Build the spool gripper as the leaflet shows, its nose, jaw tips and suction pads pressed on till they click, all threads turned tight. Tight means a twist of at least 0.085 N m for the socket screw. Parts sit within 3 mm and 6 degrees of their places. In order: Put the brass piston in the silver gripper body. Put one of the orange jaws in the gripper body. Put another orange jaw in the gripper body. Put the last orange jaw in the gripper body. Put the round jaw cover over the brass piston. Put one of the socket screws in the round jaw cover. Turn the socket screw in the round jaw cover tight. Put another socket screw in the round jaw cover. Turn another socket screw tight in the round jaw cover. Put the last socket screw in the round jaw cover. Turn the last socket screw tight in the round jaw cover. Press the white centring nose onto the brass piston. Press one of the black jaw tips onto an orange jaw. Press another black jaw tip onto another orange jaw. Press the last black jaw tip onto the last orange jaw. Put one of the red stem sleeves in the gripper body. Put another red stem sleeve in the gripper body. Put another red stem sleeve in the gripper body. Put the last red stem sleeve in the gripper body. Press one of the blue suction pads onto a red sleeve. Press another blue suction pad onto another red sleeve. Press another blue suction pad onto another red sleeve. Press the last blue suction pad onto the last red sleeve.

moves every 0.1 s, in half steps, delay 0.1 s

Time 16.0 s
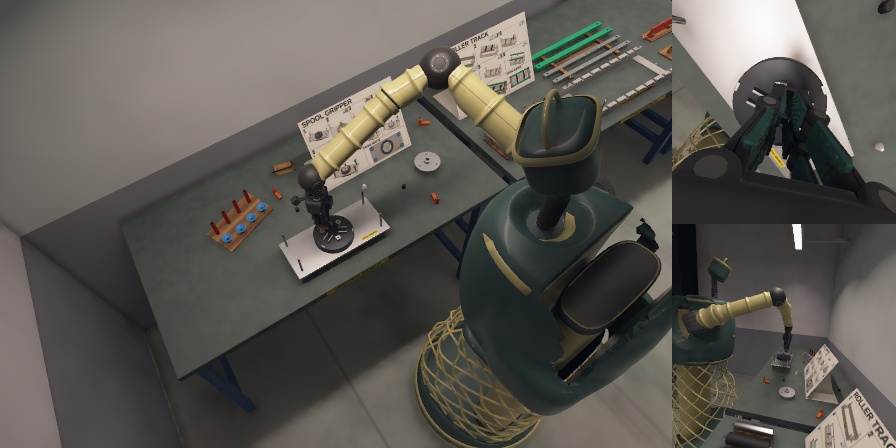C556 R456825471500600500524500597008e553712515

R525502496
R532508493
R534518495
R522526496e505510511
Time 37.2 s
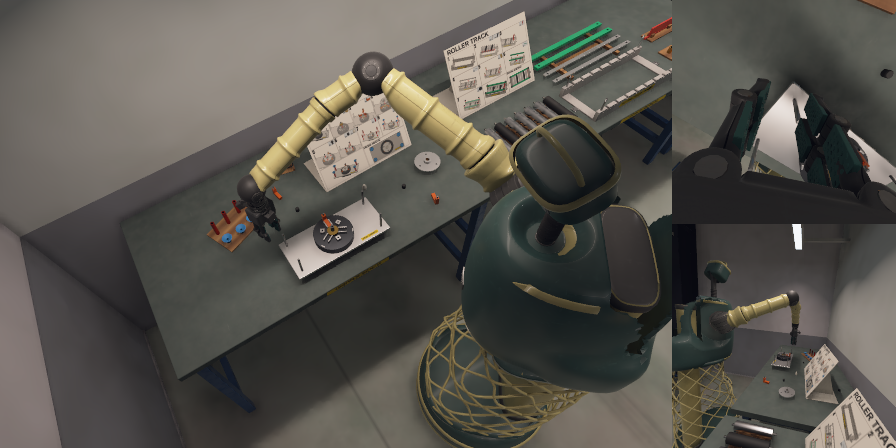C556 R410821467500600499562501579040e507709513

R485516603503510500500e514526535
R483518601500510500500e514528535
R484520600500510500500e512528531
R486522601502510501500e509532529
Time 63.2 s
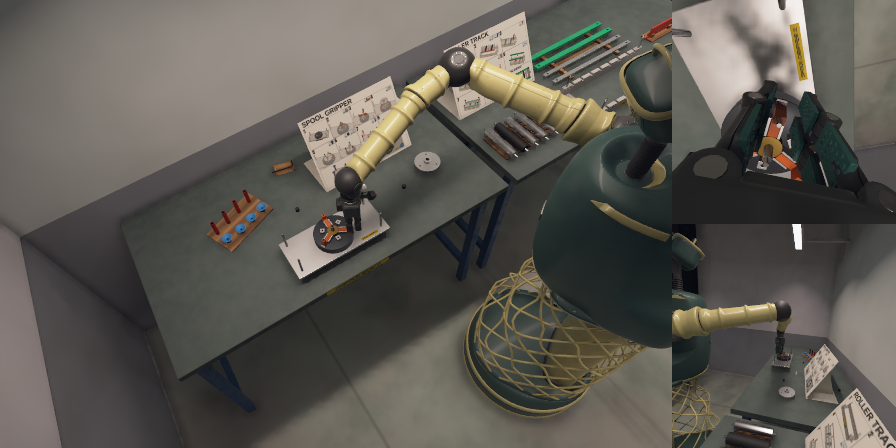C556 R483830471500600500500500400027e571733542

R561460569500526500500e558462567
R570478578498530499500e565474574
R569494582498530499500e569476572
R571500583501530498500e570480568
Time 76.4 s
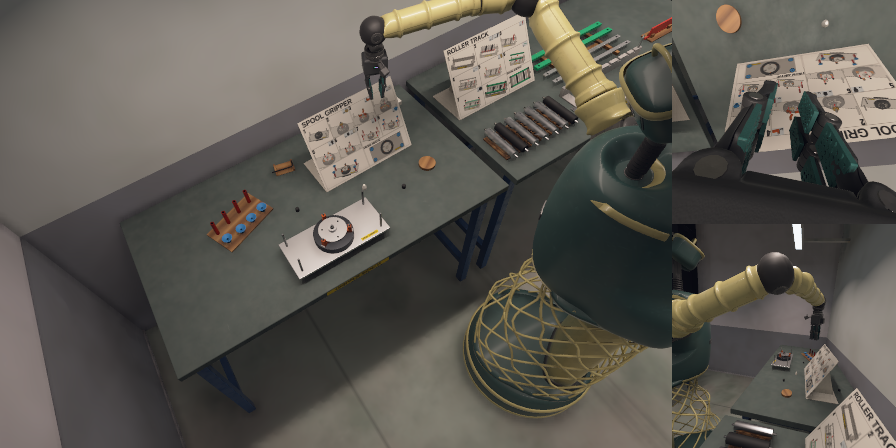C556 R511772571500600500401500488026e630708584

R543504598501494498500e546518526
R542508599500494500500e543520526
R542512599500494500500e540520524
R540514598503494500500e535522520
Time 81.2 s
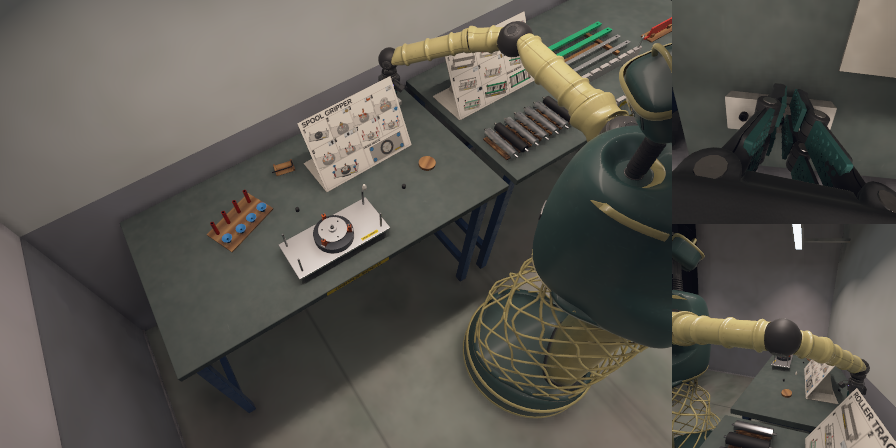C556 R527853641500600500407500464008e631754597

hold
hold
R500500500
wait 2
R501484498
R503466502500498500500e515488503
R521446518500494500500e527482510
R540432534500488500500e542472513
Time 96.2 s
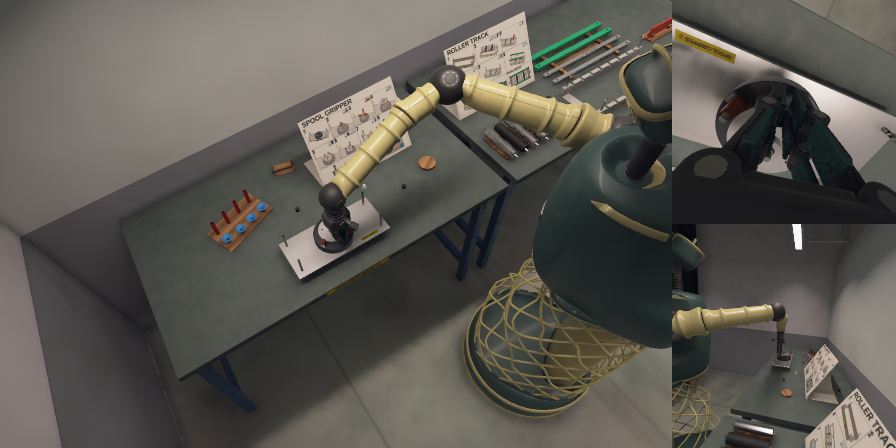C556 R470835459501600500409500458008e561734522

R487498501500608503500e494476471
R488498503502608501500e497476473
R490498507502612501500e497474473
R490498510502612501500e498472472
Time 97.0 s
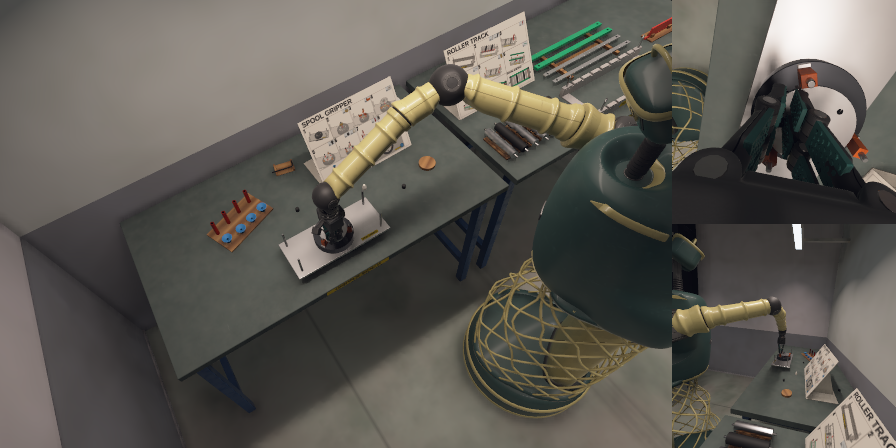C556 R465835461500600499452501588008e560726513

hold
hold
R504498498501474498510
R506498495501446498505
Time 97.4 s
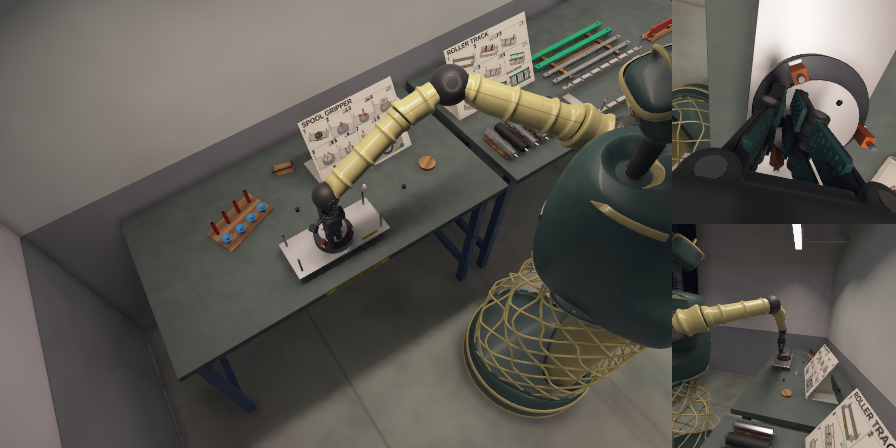C556 R465835461500600500455500589008e560726512

R509498491500416500500e501520523
R510498490500398500500e502526528
R511500491501390498500e501526526
R515500493501390498500e504522528
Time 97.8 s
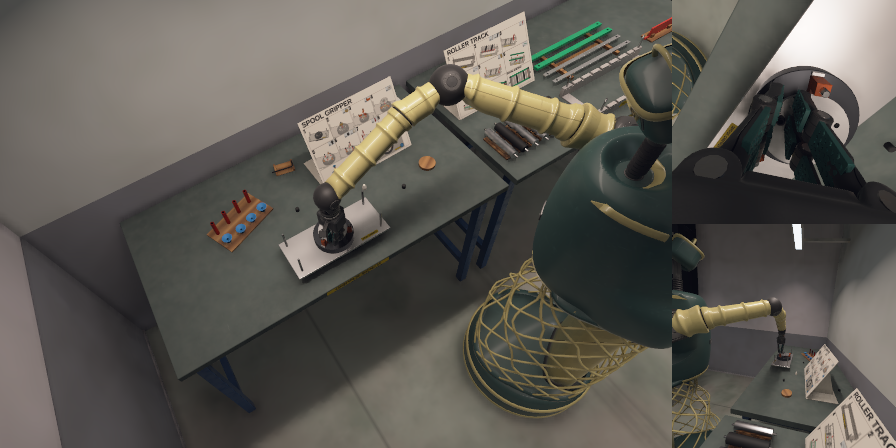C556 R467835459500600500410500543014e560730517

R515500496500392500500e505534538
R514500501500392500500e504534535
R513500507498394499500e506522529
R513500507501394498500e506522526
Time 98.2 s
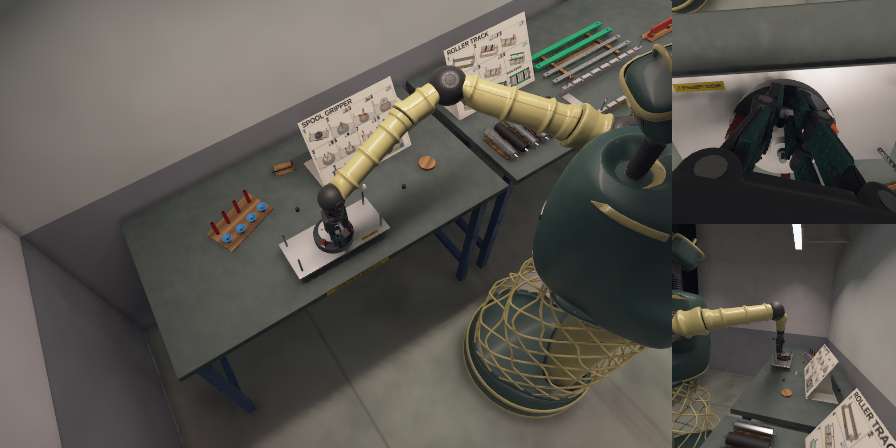C556 R470835459500600500407500464014e562736525

R513500507501396498500e505520524
R509502509500398500500e507520525
R506500512500398500500e505518521
R502500514500398497500e506520519
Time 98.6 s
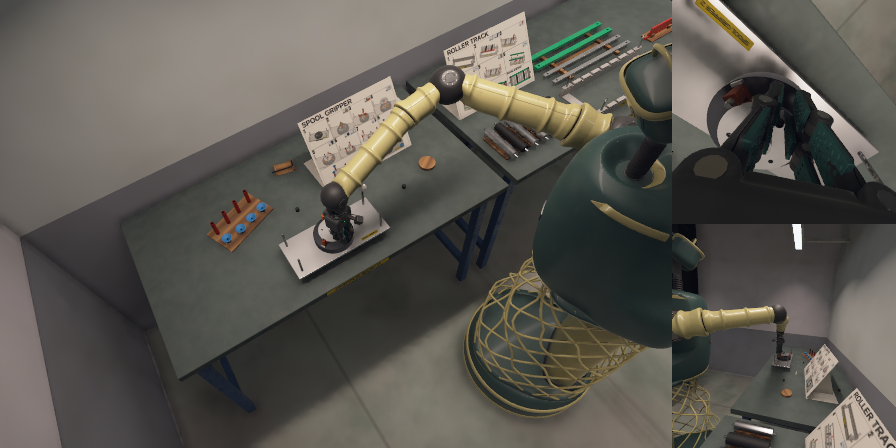C556 R472835461499600500459500409014e563740530

R499500512500398497500e505534521
R497502510500408500500e504550525
R497502510500426500500e505542521
R498502506500464500486
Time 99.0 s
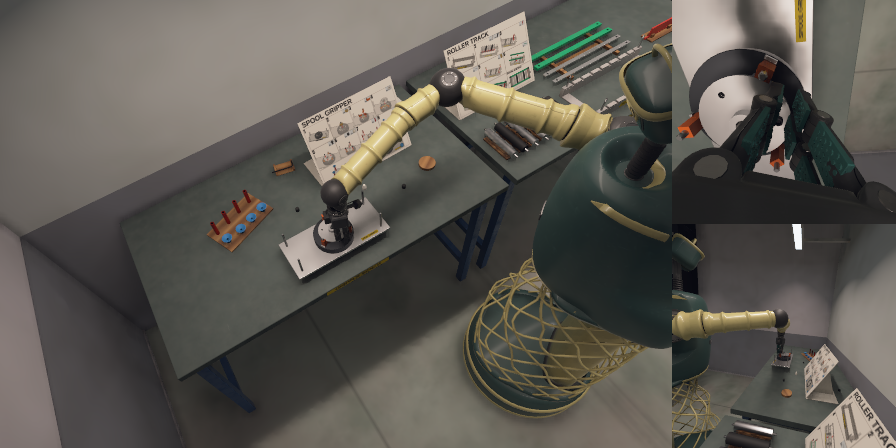C556 R472835464500600500529500404014e564748535

R501500496500516500500
R501500488500558500500e497458480
R501498488500586500500e495432466
R499498487502600501500e497446470
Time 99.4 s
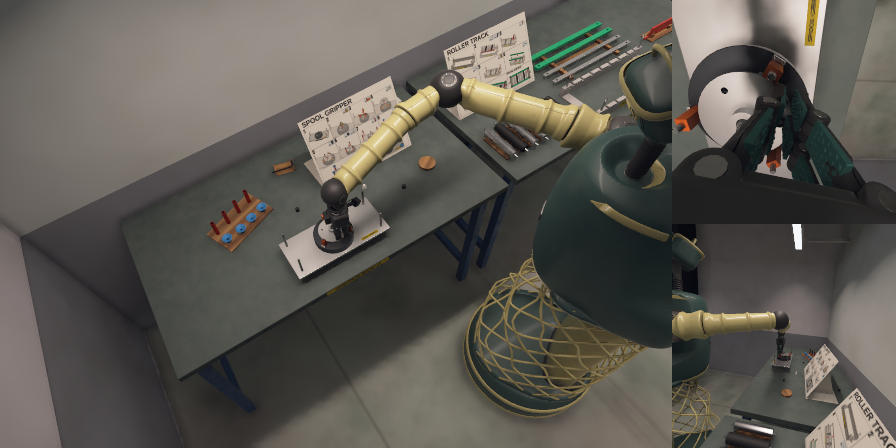C556 R472835463500600500511500401008e563742531

R497498488502606501500e496470478
R494498488499604502500e493476475
R491498491499606502500e493478475
R490498493502606501500e494478474
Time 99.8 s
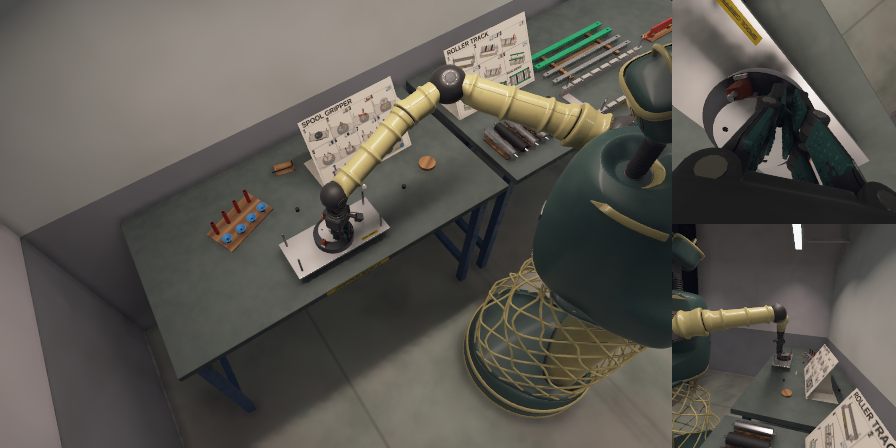C556 R471835461500600500445500416008e562737527

R489498495502608501500e496478475
R487498498500608503500e496474472
R487498501500608503500e496474472
R488498503502608501500e497476473
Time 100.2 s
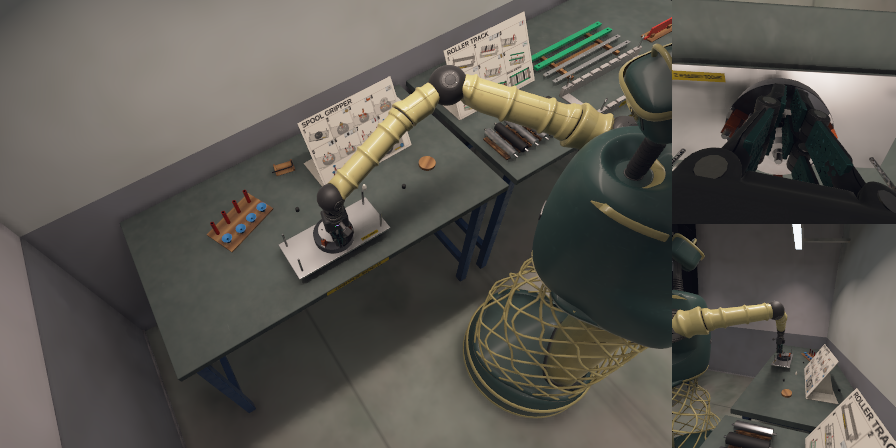C556 R468835459500600499400500492008e561732519

R488498506502608501500e497476473
R491498509502612501500e498474472
R493498510502608501500e498474472
R496498509503586500500e499480477
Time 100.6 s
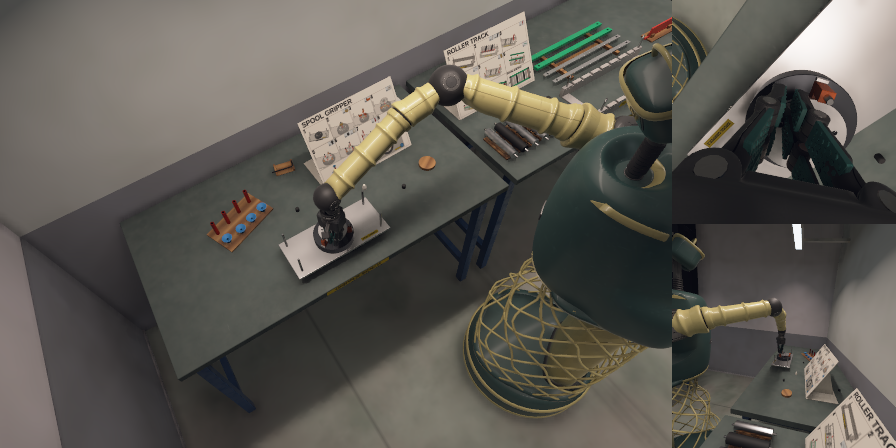C556 R466836460500600499427501568008e560727514

R500498507503552500510
R502498501503500500505
R505496494502452501500
R508500489500416500500e500518520
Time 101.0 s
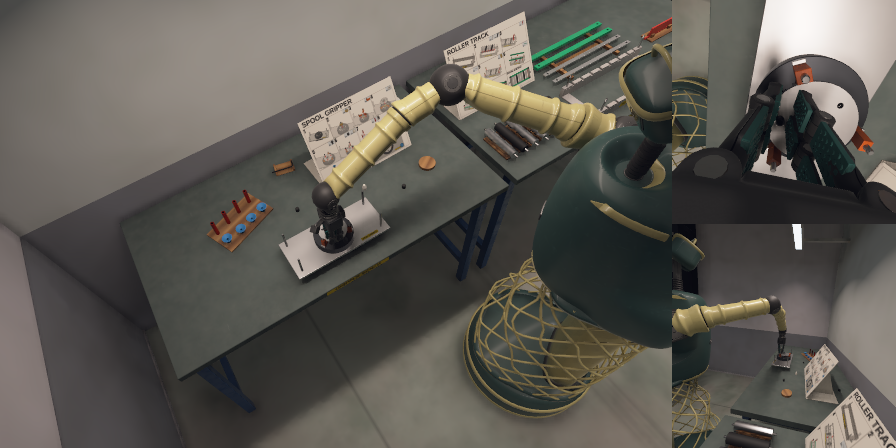C556 R465835461500600500443500582014e560726513

R511500491501396498500e501524526
R512500494501390498500e503524527
R515500493500390500500e502528531
R514500498500392500500e505534538
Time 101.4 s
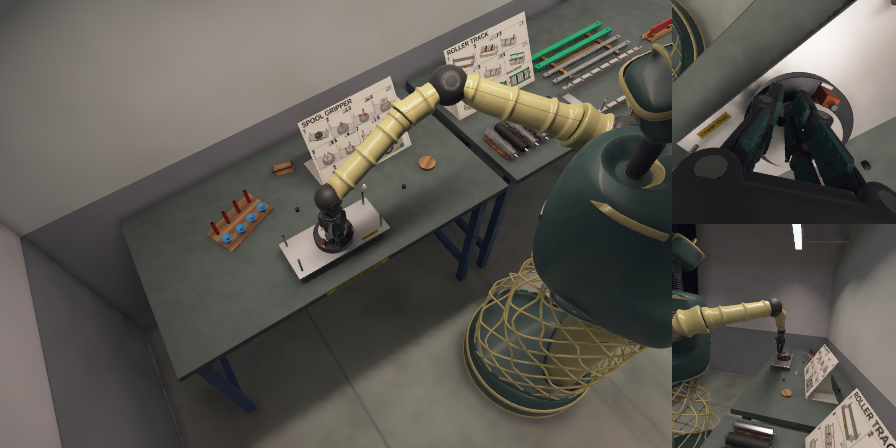C556 R468835459500600500402500520014e561731519

R516502502501390498500e507532537
R514500505500392497500e506524529
R513500507500392497500e507520527
R510500510500394500500e507520527
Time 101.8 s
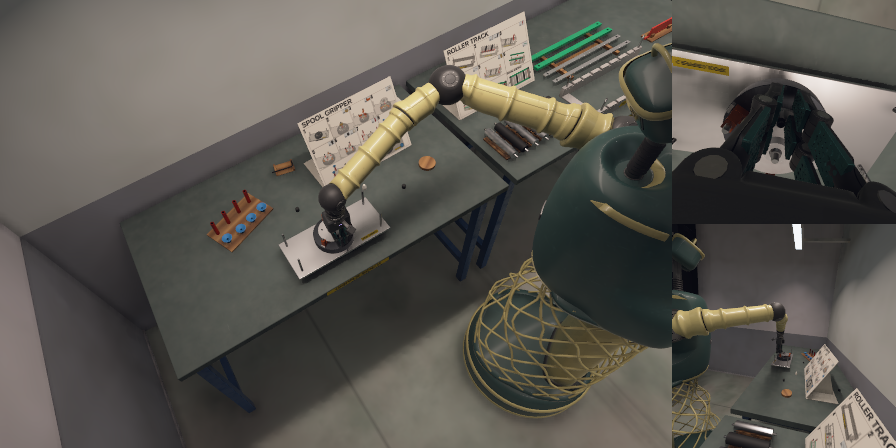C556 R471835459500600500418500442014e562737526

R507500510500394500500e508518526
R506500512500396500500e505522524
R501500513500398500500e503524520
R499502512501400498500e507562532
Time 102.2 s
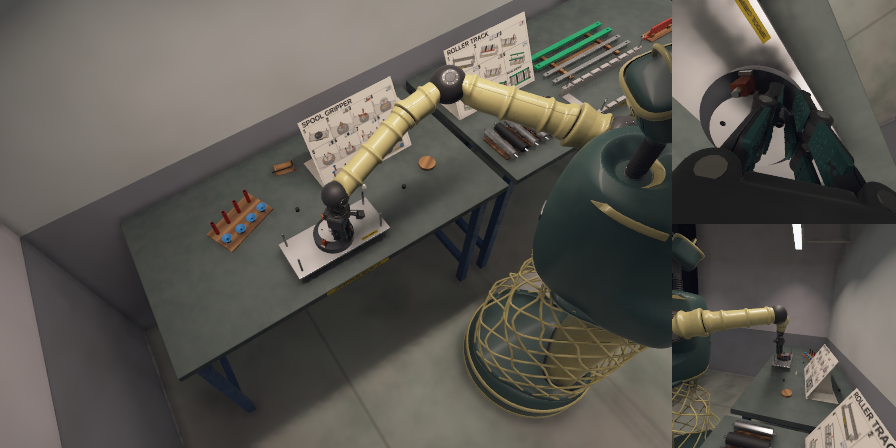C556 R472835462499600500484500401014e563741531

R499502509500414497500e504566528
R497502510498434499486e503540517
R497500500500480500500
R502500494502530501500
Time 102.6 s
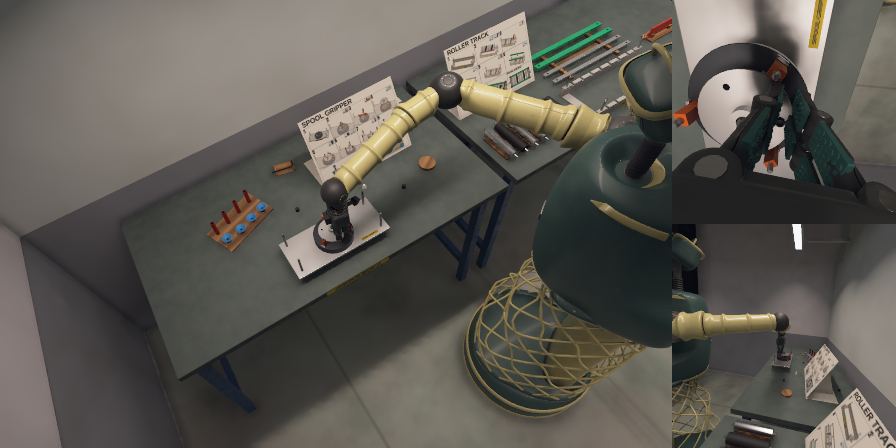C556 R472835464500600499537499407013e564750535

R501500488502568501500e494444474
R499500487500592500500e494406454
R499500487500604500500e494420454
R497500488502606501500e495456466
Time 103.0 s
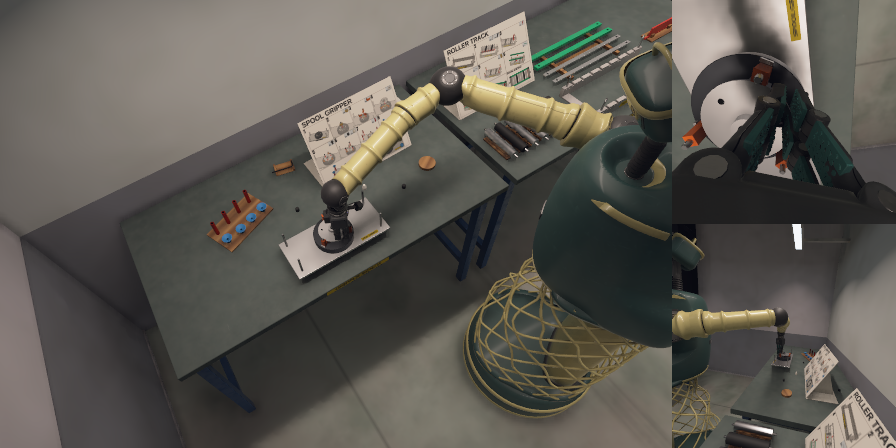C556 R472835462500600500485500401009e563737528

R494500491502604501500e496472472
R491498491499606502500e492476470
R490498493499608502500e496474472
R488498496502608501500e496478472
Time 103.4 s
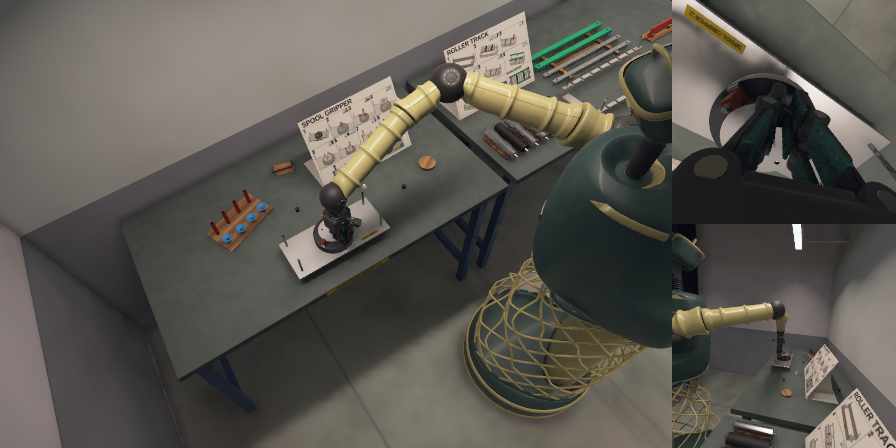C556 R470836460500600500419500441009e562731521

R488498499502608501500e495478469
R487498501500610503500e496474468
R488498503502612501500e497472466
R490498507502614501500e496474468
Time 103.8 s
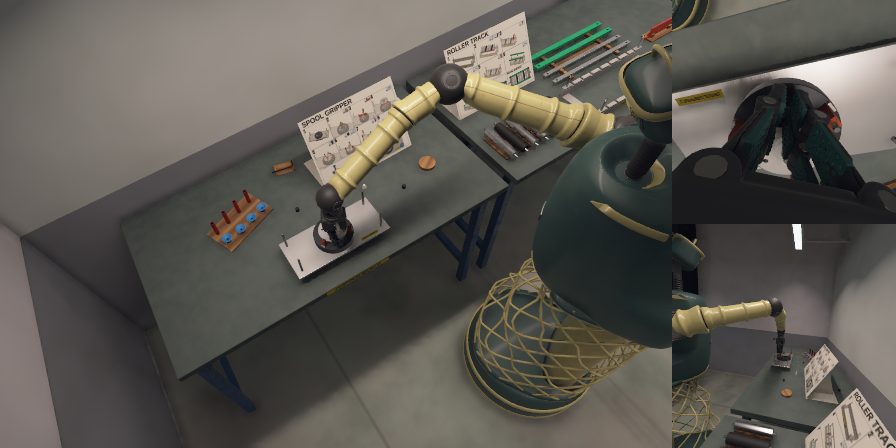C556 R467836459500600499402500519009e560727515

R490498510502614501500e498474469
R495498511502600501500e498476472
R497498510503578500510
R501498506503532500505
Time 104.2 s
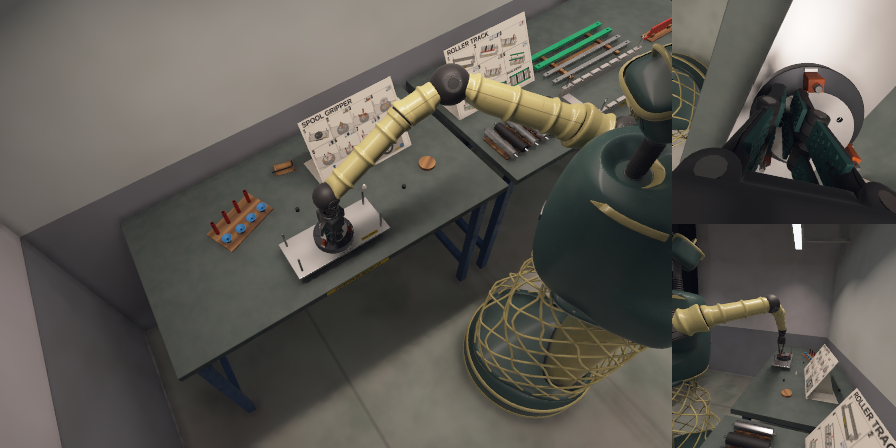C556 R465836460500600499443501582009e560722509

R504498498503480500500
R506500492500436500500
R508500489500404500500e500522527
R511498491500388500500e501526533
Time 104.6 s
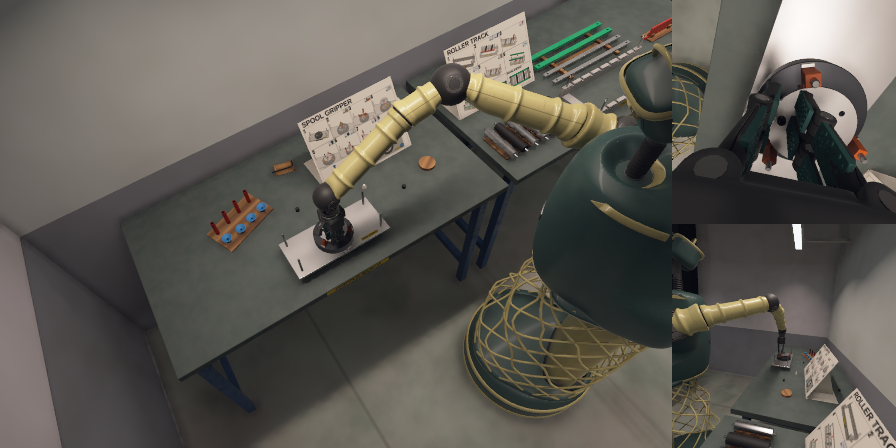C556 R466835460500600500433500574019e560723510

R515500493501388498500e503522530
R514500498501388498500e504524532
R514500498500388500500e504534542
R515502503500390500500e507534545
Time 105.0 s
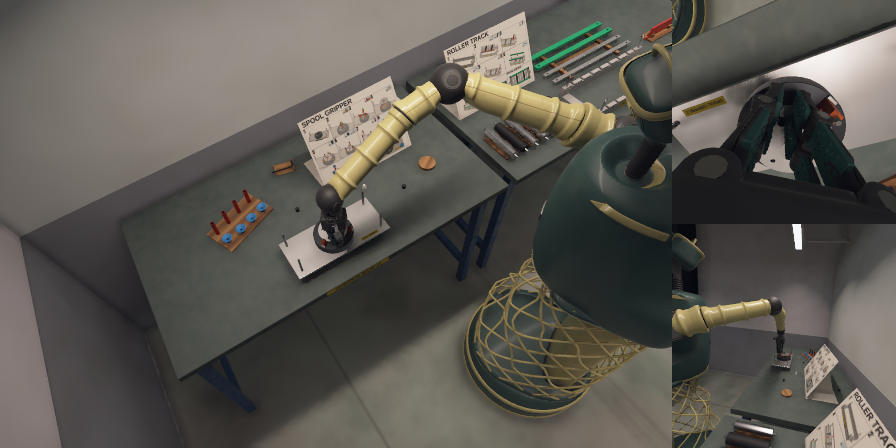C556 R469835458500600500401500489014e561730519

R513500507500392500500e506530536
R511500508501394498500e507528532
R510500507500394497500
R507500510500394497500
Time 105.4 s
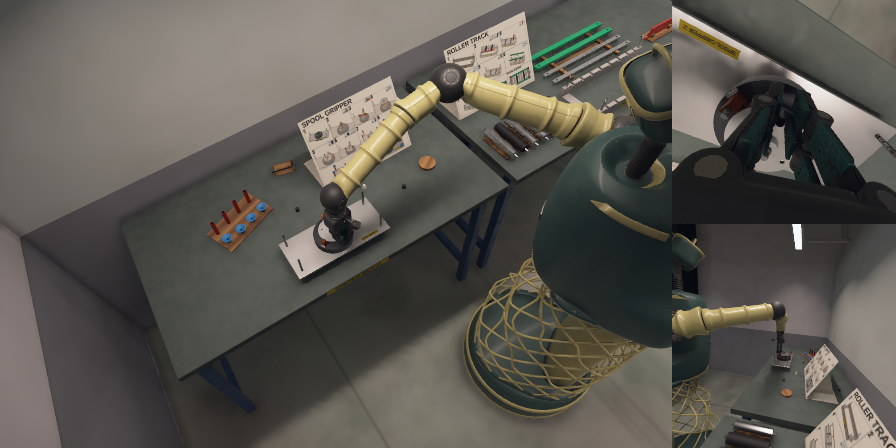C556 R472835460500600500440500420014e562736526

R502500514500398500500e505522524
R501500513500396500500e505550534
R499502512500404500500e506570539
R497502510500422500500e504550525
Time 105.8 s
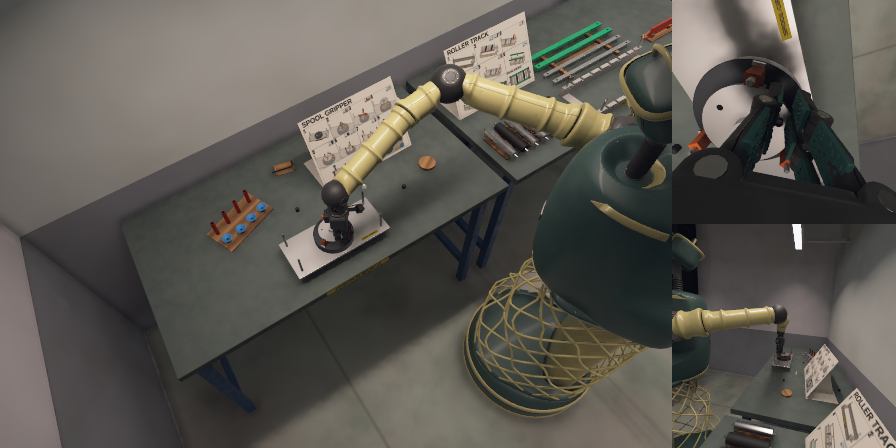C556 R472835463500600500513500401014e564745533

R497502508501448498500e501522508
R497500500500476500500
R500500497500494500500
hold
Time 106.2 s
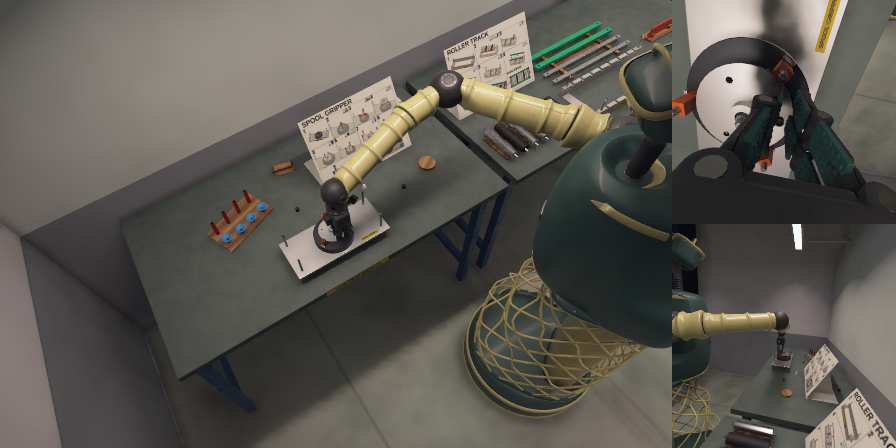C556 R471835464500600500544500410014e564748534

hold
hold
R501500498500524500486
R502500494500552500500
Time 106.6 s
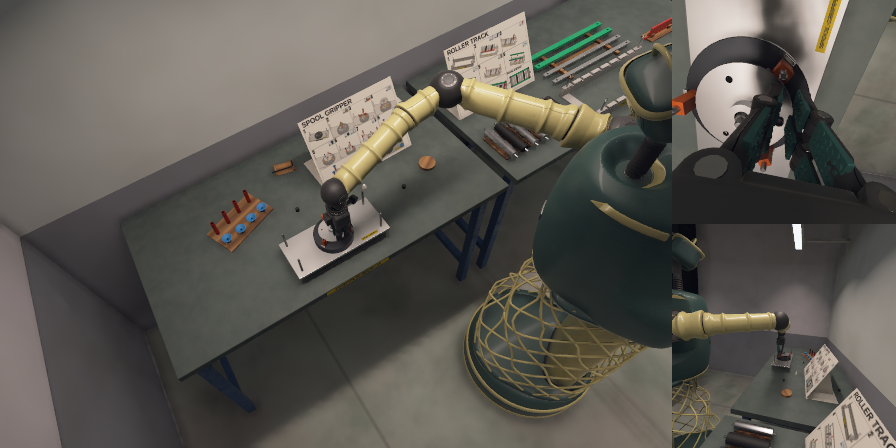C556 R471835464500600500542500409014e564748534

R501500491500578500500e496446472
R499500487500596500500e496436465
R497500488502604501500e495456469
R495500489502604501500e496470475
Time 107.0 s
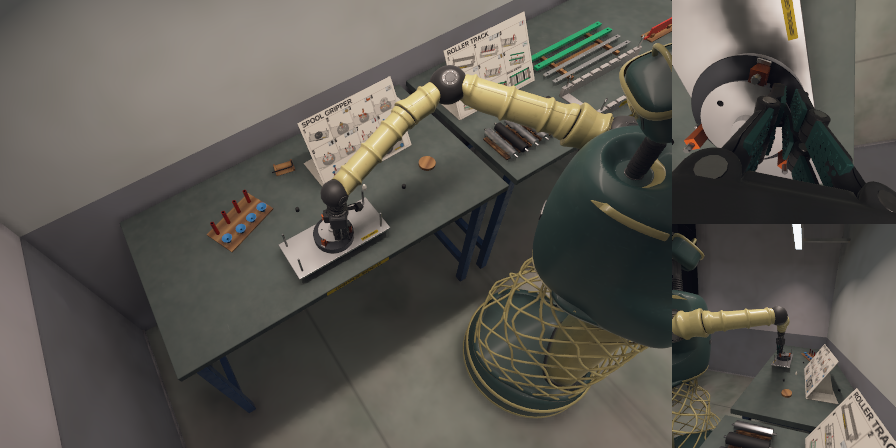C556 R472836462500600500481500402008e563738528

R493500490499604502500e496476478
R491500491499606502500e495478476
R490500493500608503500e494478474
R488500496502608501500e496478472
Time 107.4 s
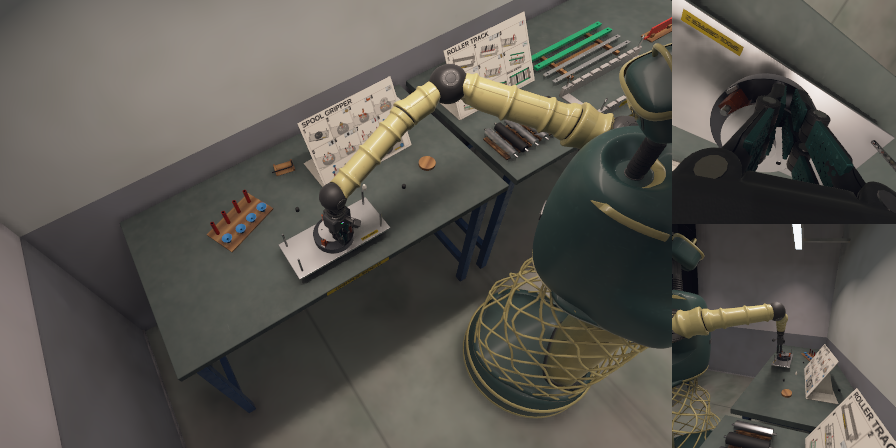C556 R470836460500600500417500444008e561733523

R487500498502610501500e495478469
R487500501502610501500e497476470
R488500503502608501500e498476472
R490500507502610501500e498476472
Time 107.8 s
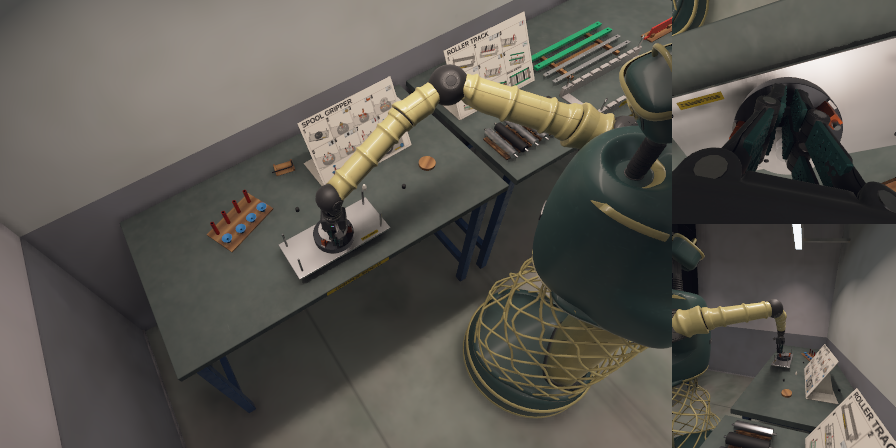C556 R467836459500600500403500522008e560729516

R490500510502612501500e498474469
R493500510502598501500e500474473
R496500509502574501510e499480477
R499500504502528501505e500490490
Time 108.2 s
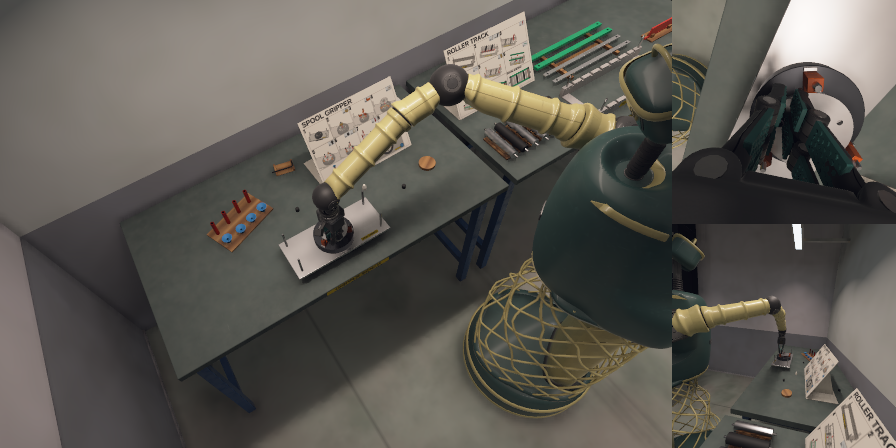C556 R465836460500600499444501583008e560725511

R504498498503476500500
R507498493503432500500
R510498490500402500500e501520523
R514498491501388498500e502526531
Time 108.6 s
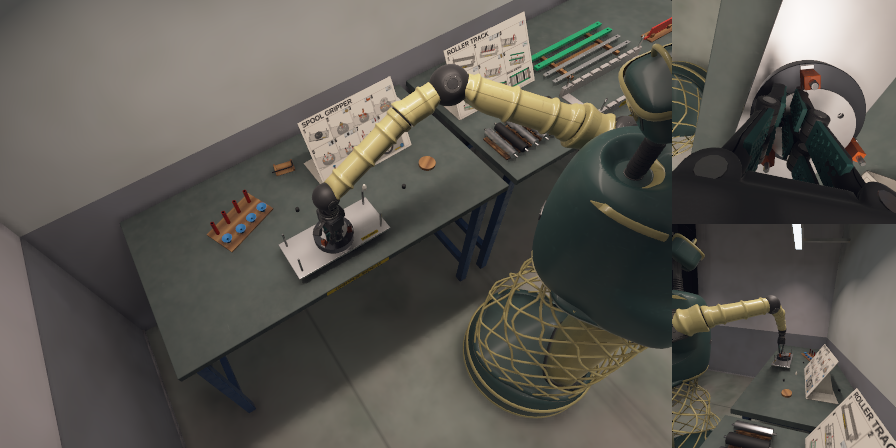C556 R466836460500600500426500567008e560726513

R516498492501384498500e504526532
R516500495500384500500e503534540
R514500501500388500500e505534541
R514500505501392498500e504530532
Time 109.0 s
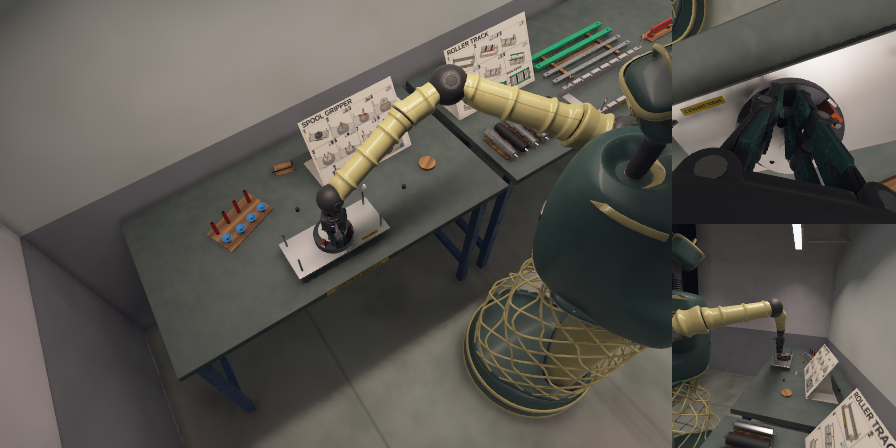C556 R468835458500600500400500497014e561731519

R513500507501392498500e506524529
R513502507500392497500e506522526
R510500510498394499500e506524529
R506500512500396500500e506524526
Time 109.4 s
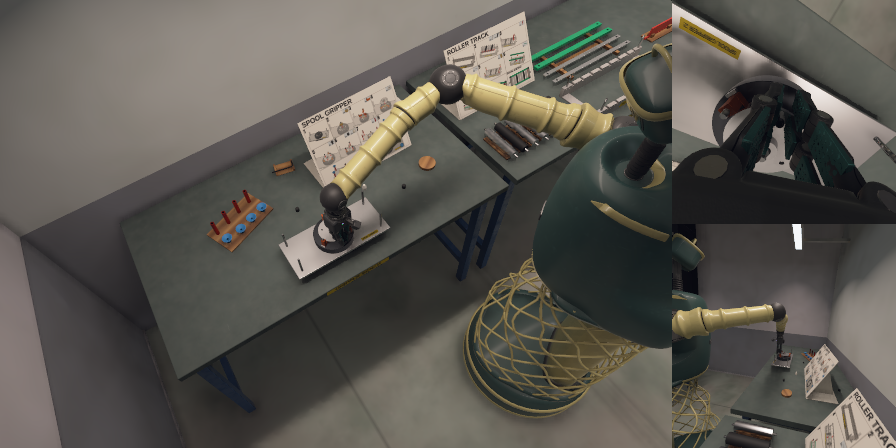C556 R471835460500600500441500419014e563738528

R503502512500396500500e505522521
R499500512501396498500e506544526
R497500510501406498500e505566531
R497502510498424499500e502550521
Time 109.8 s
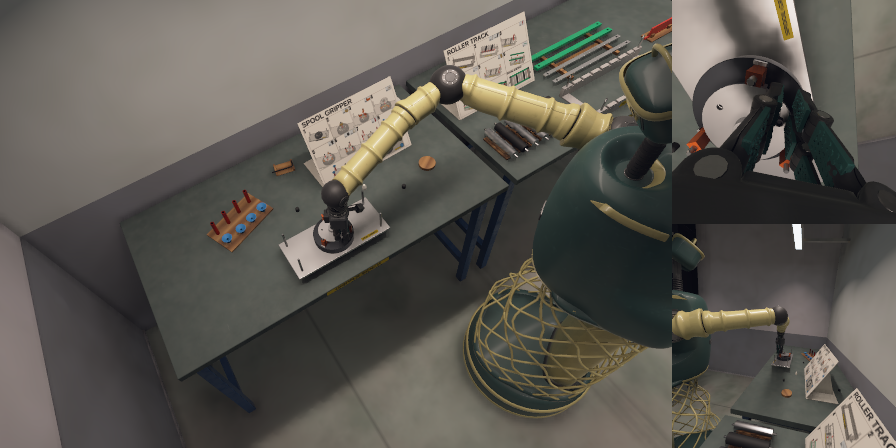C556 R472835463500600500515500401014e564747534

R498502506498464499486e501520508
R500500497500516500500
R500500490502558501500e496466482
R499500487502586501500e493440468
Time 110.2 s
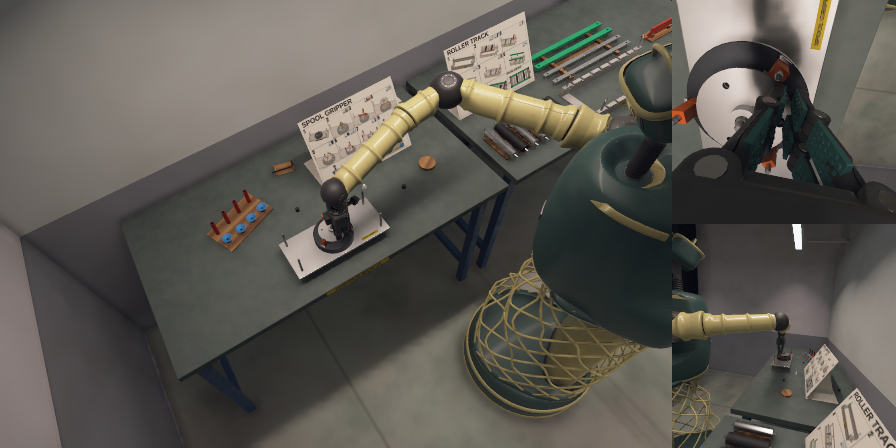C556 R472836464500600499531499405009e564749535

R499500487500600500500e493446468
R497500488500604500500e494464474
R494500488502606501500e496472475
R491500491500606503500e493478475
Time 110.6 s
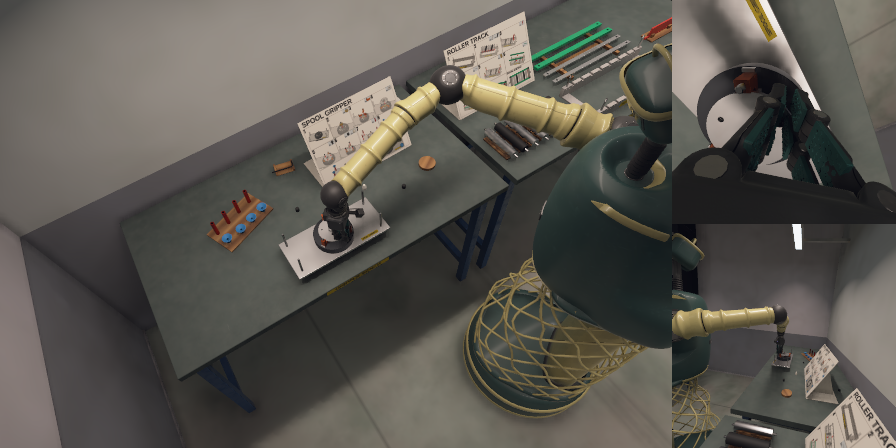C556 R471836461500600500454500411008e562738527

R490500493502606501500e495482476
R489500495502610501500e494476471
R487500498502608501500e496476472
R487500501502608501500e496478472
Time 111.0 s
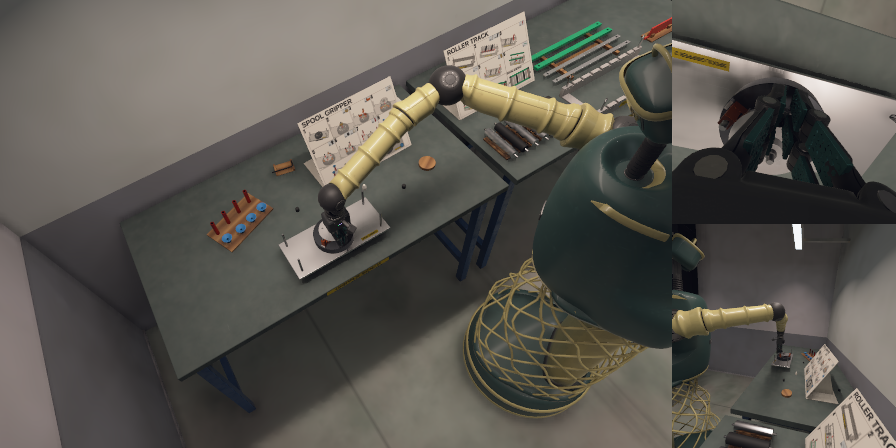C556 R469836459500600500404500472008e561734521

R488500503502610501500e496478472
R488500506502610501500e499476474
R491500509502610501500e497476473
R493500510502606501500e497474470
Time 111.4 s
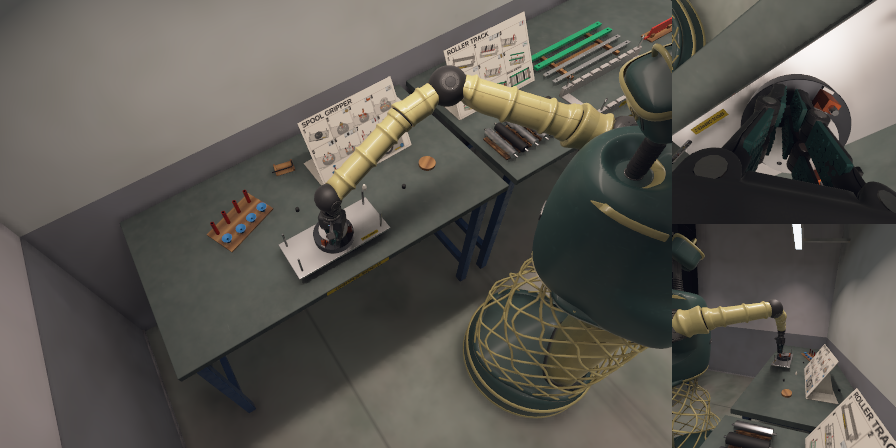C556 R466836459500600499414500551008e560729516

R496500509502588501500e499476477
R500500507502554501510
R503500502503502500505
R506500495503454500500
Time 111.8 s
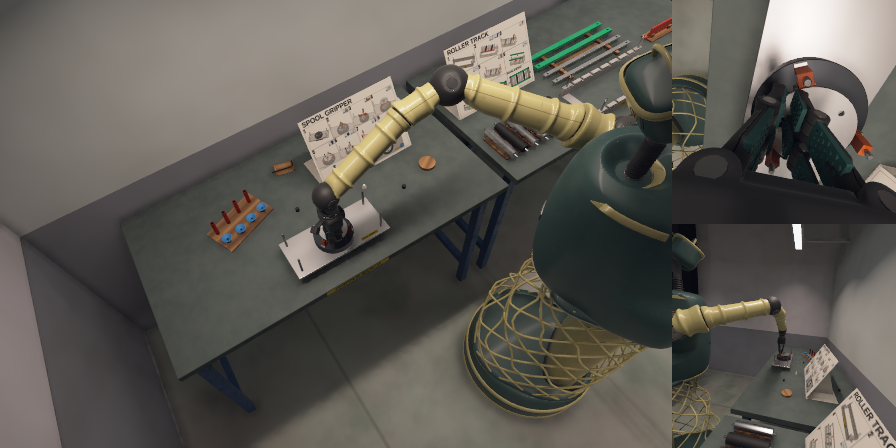C556 R465836461500600499450501587009e560727513

R510500490500416500500e500518520
R511500488500394500500e502526528
R512500494500390500500e503522527
R515500496501390498500e505526531
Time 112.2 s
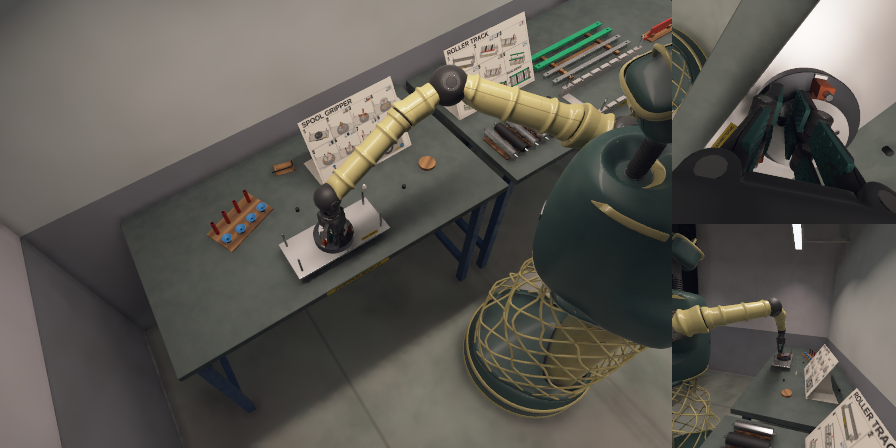C556 R467836459500600500408500539014e560730518

R514500498501392498500e504536535
R514502501500392500500e505530534
R514500505498392499500e508524533
R513500507501394498500e506522526
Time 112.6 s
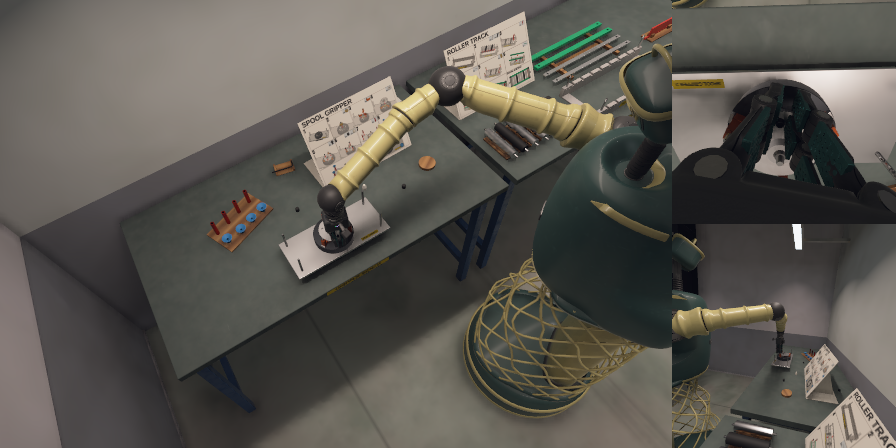C556 R470835459499600500409500460014e562737525

R509500509501398498500e507522525
R507502510500396500500e507520525
R506500512498396499500e506518522
R503500512500398497500e504522518
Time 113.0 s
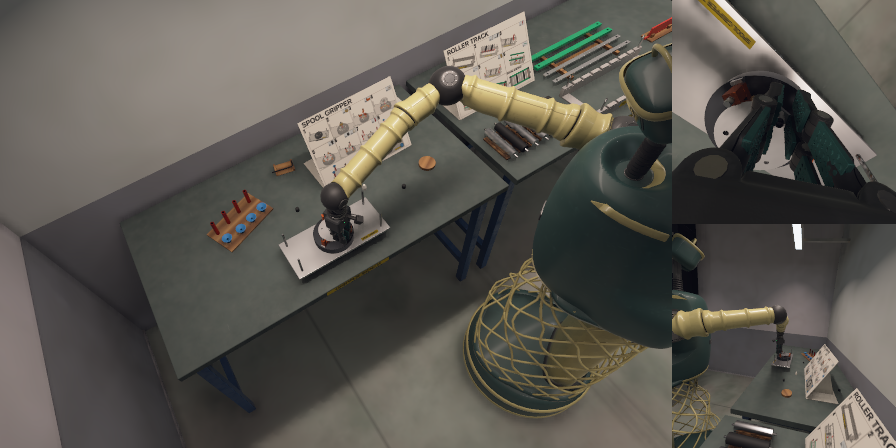C556 R472836461499600500454500411014e563740529

R499502512501400498500e504558528
R497502510500414500500e504562528
R497504510500430500486e504540518
R498502503500472500500
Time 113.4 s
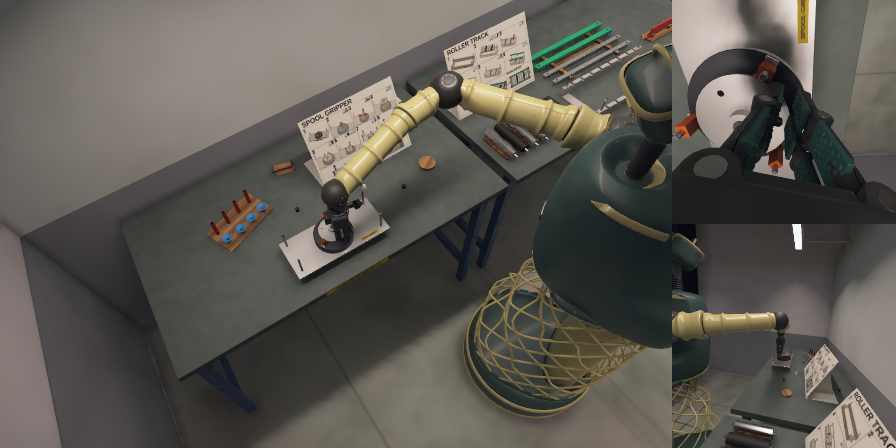C556 R472836464500600500531500405013e564751535

R499502494500524500500
R501502488500566500500e493452475
R501502486500592500500e491410454
R498502486502604501500e494418454
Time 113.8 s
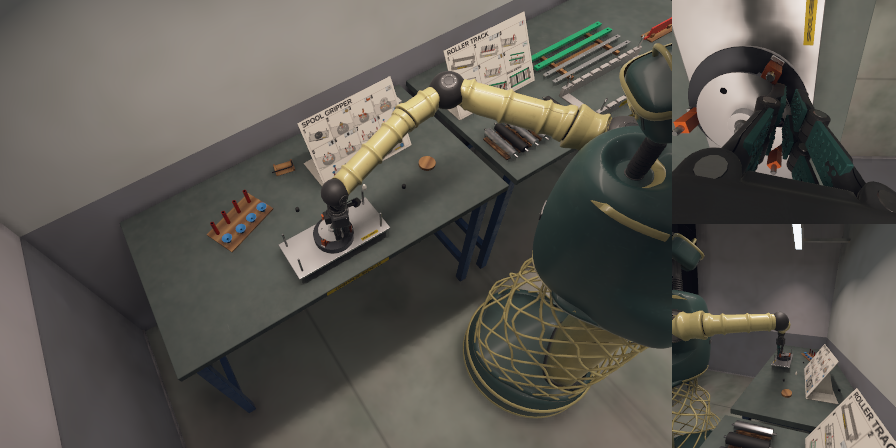C556 R472836463500600499507499400009e563741530

R497502488502604501500e495454466
R493502490500604500500e496472472
R491502491500608500500e494476471
R489502492502610501500e496478472
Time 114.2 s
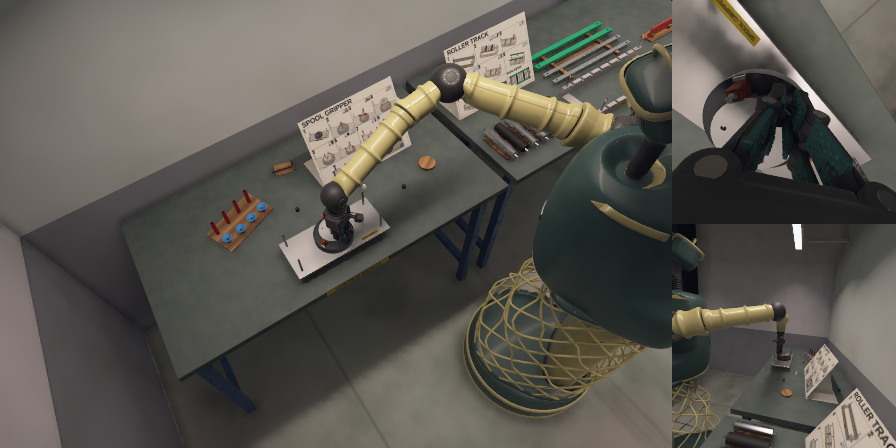C556 R471836460500600499435500424009e562733524

R488502496502608501500e496478472
R487502498502610501500e495476466
R487502501502612501500e495476466
R488502503502614501500e495476466
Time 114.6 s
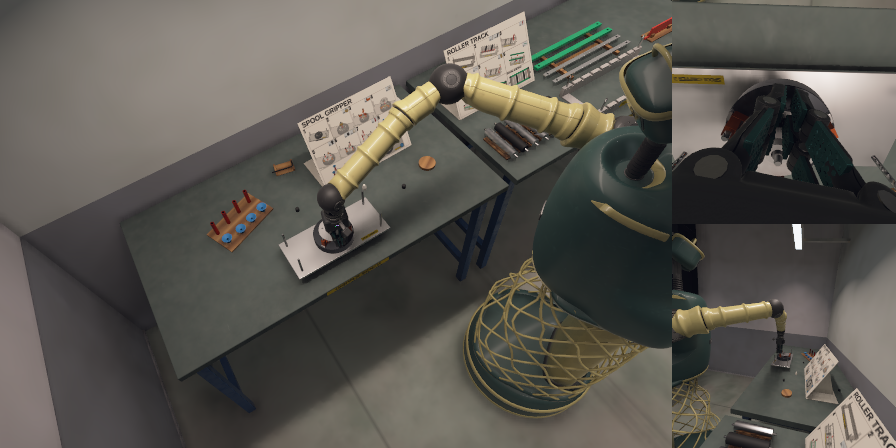C556 R468836459500600499400500495009e561729517

R490502507502616501500e496476468
R490502510502616501500e497474466
R495502511502602501500e498476469
R497502510502580501500e499480477
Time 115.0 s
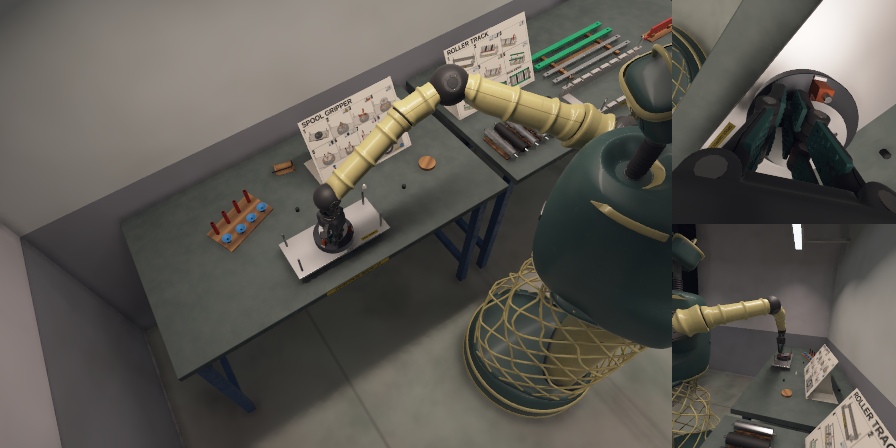C556 R465836460500600499430501572009e560724511

R500502507503552500500
R502502504501524498500
hold
hold
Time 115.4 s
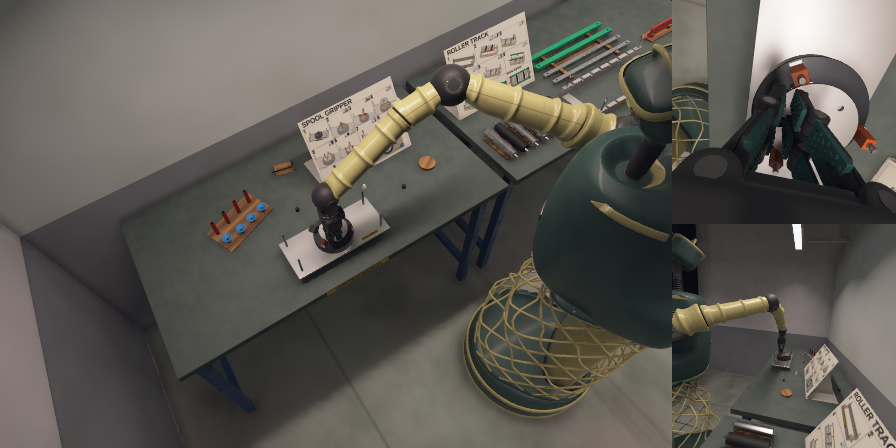C556 R465836461500600500456500590008e560723509

R506502499500476500510
R508502496501446498505
R511500491501416498500e499518522
R513502489500396500500e500524530
